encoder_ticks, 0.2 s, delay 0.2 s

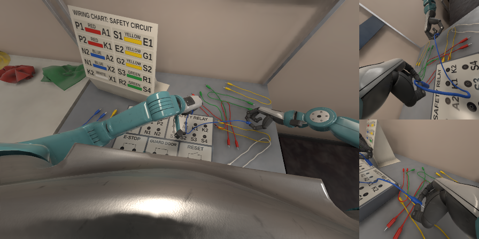R joints 48 75 -78 103 115 -30 -5, 373 -272 914, -31 53 -79, 94 32 -16, 1, tips 18 34 106, 19 57 107, 6 44 64. L joints 29 21 -58 127 11 -79 18, 374 -4 970, 24 1 -97, -65 75 -15, 0, tips 17 -40 106, 19 -57 108, 6 -44 64. Torso joints 389. Base. Camera 104 9 1424, 44 6 -90, 14 -99 0
2589,2903,1164,3223,3359,1707,1991,1,18,34,106,19,57,107,6,44,64,2383,2282,1389,3494,2173,1148,2251,0,17,-40,106,19,-57,108,6,-44,64,389,0,0,2048

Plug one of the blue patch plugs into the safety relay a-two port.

2557,2862,1208,3222,3528,1637,1970,0,18,42,102,20,49,103,6,45,63,2378,2295,1401,3484,2226,1131,2267,1,18,-43,104,20,-53,106,6,-45,64,389,0,0,2048
